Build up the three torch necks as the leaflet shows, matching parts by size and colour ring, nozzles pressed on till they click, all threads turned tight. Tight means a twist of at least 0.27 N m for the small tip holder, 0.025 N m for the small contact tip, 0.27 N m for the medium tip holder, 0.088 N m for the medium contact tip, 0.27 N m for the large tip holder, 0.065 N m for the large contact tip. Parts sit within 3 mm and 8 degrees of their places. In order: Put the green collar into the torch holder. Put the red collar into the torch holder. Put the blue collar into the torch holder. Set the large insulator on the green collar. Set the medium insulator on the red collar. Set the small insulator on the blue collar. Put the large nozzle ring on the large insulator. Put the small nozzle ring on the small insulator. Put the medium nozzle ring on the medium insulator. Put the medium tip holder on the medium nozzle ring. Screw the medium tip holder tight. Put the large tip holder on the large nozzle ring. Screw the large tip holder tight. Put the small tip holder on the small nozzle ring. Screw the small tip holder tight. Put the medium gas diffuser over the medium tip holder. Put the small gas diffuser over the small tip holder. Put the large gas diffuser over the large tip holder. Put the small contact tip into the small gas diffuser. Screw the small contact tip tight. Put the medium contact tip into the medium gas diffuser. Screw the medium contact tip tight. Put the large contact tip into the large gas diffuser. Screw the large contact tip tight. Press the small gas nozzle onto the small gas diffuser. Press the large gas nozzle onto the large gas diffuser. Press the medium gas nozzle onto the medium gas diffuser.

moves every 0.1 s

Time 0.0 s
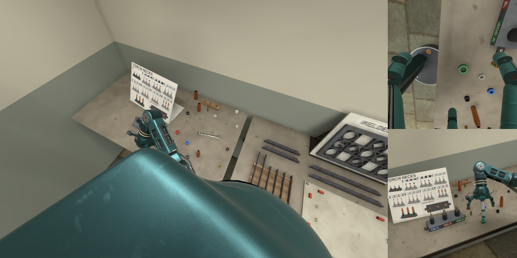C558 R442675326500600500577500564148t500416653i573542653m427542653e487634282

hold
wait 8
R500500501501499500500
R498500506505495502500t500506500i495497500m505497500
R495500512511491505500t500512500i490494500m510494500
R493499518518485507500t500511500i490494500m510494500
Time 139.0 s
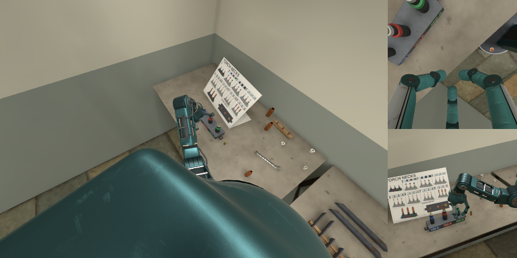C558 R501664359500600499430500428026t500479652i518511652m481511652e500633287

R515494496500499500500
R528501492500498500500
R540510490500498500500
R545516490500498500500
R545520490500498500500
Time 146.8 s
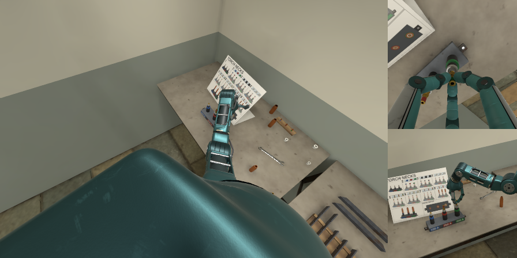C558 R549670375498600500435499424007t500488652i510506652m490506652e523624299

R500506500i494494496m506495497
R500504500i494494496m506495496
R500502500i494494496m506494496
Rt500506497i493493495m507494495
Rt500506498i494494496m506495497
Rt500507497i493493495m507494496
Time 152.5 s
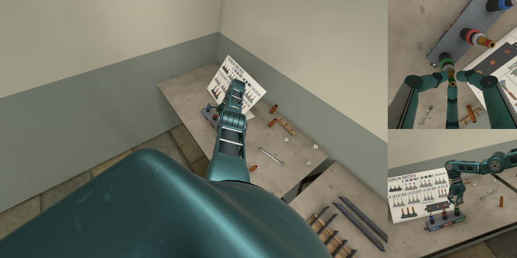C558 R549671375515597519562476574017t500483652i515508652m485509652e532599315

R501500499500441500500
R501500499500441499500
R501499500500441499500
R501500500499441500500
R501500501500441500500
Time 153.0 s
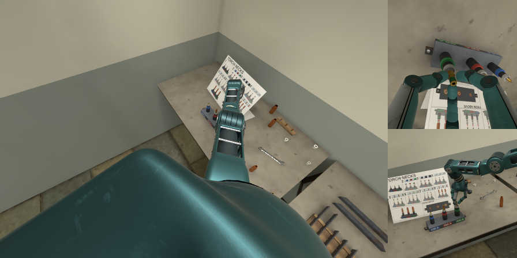C558 R549671375489597522461475589017t500483652i515508652m485509652e531598316

R501500501500441499500
R500500501500441499500
R500499502500441500500
R500500501500442500500
R500500501501442500500
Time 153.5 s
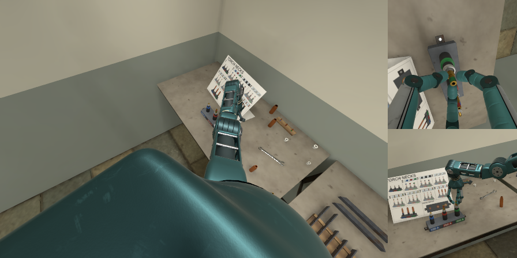C558 R549671375475597501403475505017t500483652i515508652m485509652e529605313

R500500502501441500500
R500500501501441499500
R500500501501445499500t500505500i496498500m503498500
R499501501500450500500
R500500501500463500500t500505500i496498500m504498500
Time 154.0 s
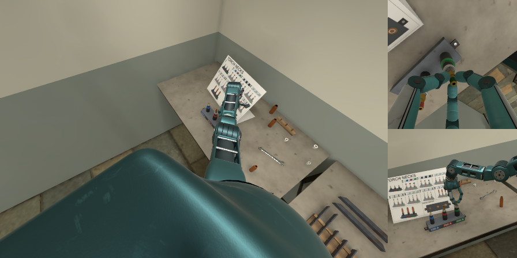C558 R549671376486597480444475421011t500487652i512507653m488507652e529609310

R500500500501480500500t500505500i496497500m504498500
R500500500501496500500t500499500i500500499m504498500
R500500499500510500500t500502499i496498498m503498499
R501500498499528500500t500505497i492495495m507496496
R501500498500546501500t500507497
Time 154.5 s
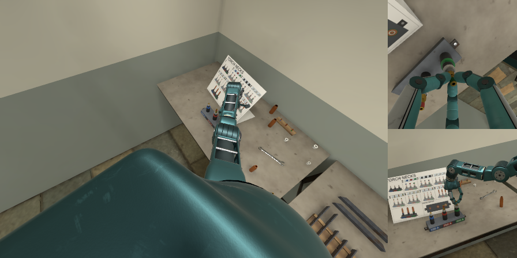C558 R549671375482597483430476433008t500488652i511506652m490506652e529609310

R501500498500556500500i492495496m507496496
R501500498499559500500t500507496i491495495m507496495
R500500498499559500500t500508496i490494495m508495495
R499500498500559500500i490494494m509495494
R499500498500559500500
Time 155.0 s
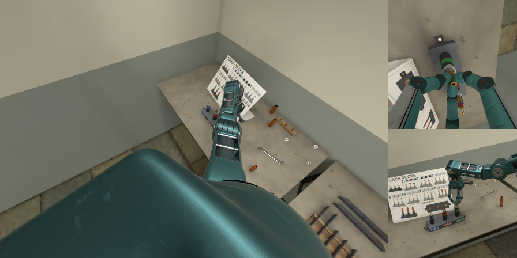C558 R549671375477597509409475532007t500489652i510506652m490506652e529606312

R499500499499559500500
R498499499499559500500
R498499499500559500500
R498499500500559501500
R498499501500559501500
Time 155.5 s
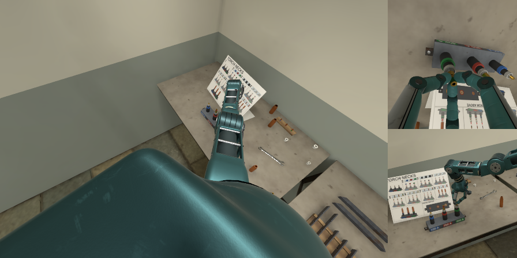C558 R549671375497597524488476596007t500489652i510506652m490506651e530600315

R498500501500559501500
R498499502500559501500
R498499502500559501500
R499499503501559500500
R500500503501560500500
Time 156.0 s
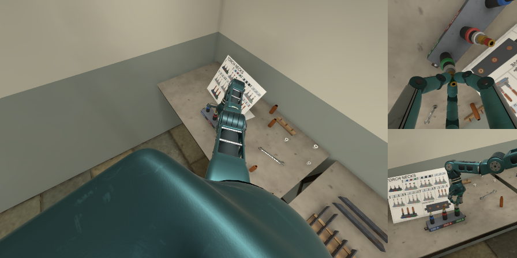C558 R548671375519597515574476563007t500489652i510506652m490506651e532599315

R500500503501560500500
R501500503501559500500i491493495
R501500503501559501500
R502500503501559500500i491493495m508494495
R502500502501559500500i491493495m508494495
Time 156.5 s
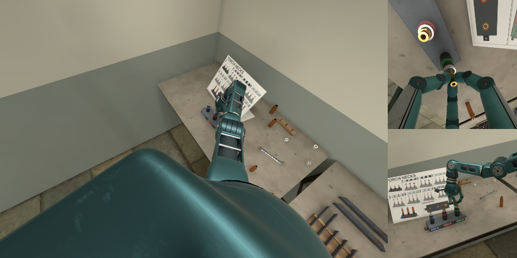C558 R549671375521597487584476452007t500489652i510506652m490506651e532605312

R502500502501559500500i491493495m508494495
R503500501500559500500i491493495m508494495
R503500501500556500500i491493495m508494495
R502500500500551499500i491493495m508494495
R502500500500536499500i491493495m509494495
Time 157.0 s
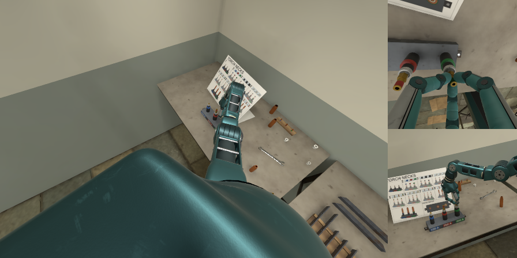C558 R549671376501597476503476403007t500489652i510506652m489506652e530609309

R501500500500516500500i491493494m509494495
Rt500506497i493494495m507495496
Rt500505497i494495496m506495496
Rt500505498i495495497m505496497
Rt500502499i497498499m503498499
R500499499500499500500t500500501i499500500m501500500
R500500499500496500500t500499500i501500500m499500500
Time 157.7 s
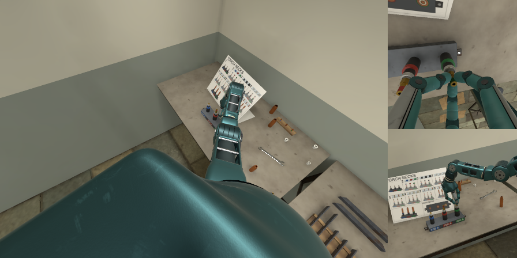C558 R549671376499597476496476403008t500489652i511506653m489506652e530610309

R500500500500490500500t500499499i501501499m499501499
R499500499500475500500t500498499i502501499m498501499
R499500499500456500500t500497500i503502500m497501500
R498500499500445500500i502501500m498501500
R499500499500442500500m499500500
